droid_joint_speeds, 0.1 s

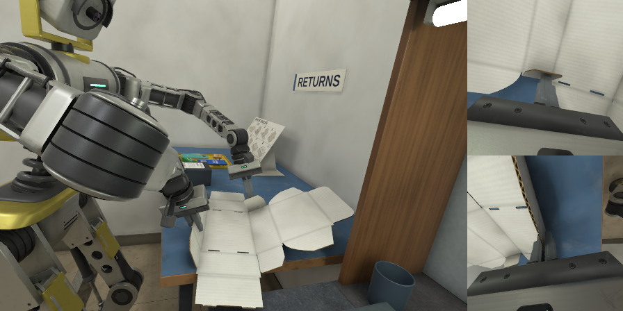R joints 81 35 -115 123 -141 54 15, 372 -44 822, 34 33 -88, -94 4 -35, 3. L joints 82 37 -104 87 80 -47 -39, 539 118 843, 29 -29 -91, -95 2 -31, 0. Torso joints 410. Base. Camera 390 -602 1174, 10 96 -25, 99 -8 10

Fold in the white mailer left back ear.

[0.00, 0.00, 0.00, 0.00, 0.00, 0.00, 0.00, 1.00, -0.07, -0.50, -0.27, 0.11, -1.42, -0.24, 1.43, 1.00, 0.000, 0.000, 0.000, 0.00]
